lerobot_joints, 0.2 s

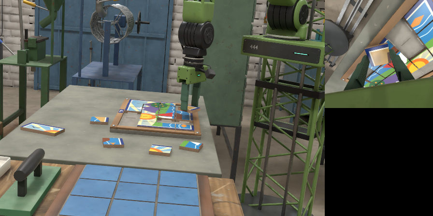R joints 0 53 128 -5 -1 -90, 678 0 41, 0 0 -100, 100 9 0, 54. Torso joints 816. Base. Camera 1869 878 391, -75 -62 -24, -65 75 8
{"j1.pos": 0.0, "j2.pos": 52.8, "j3.pos": 128.0, "j4.pos": -4.7, "j5.pos": -1.0, "j6.pos": -90.3, "grip.pos": 52, "t1.pos": 815.6, "forward.pos": 0.0, "left.pos": 0.0, "turn_left.pos": 0.0}

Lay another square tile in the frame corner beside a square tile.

{"j1.pos": 4.0, "j2.pos": 52.8, "j3.pos": 133.1, "j4.pos": -0.3, "j5.pos": -5.7, "j6.pos": -110.8, "grip.pos": 41, "t1.pos": 815.6, "forward.pos": 0.1, "left.pos": 0.0, "turn_left.pos": 0.0}
